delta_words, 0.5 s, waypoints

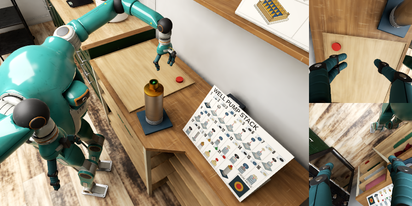R -277 595 283, 0 100 -1, 10 1 99, 126, tips 0 -75 146, 12 74 147, -12 74 147. L 50 723 915, 1 100 -1, -82 1 -57, 64, tips 0 41 146, 12 -40 146, -12 -40 146. Base. Camera 1730, 0 75 66, 100 1 0

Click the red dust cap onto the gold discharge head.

R right 0 L right 108 down 93 away 80 ccw 17 tipleft 1 open 1t500500500i500500500m500500500 B500500500
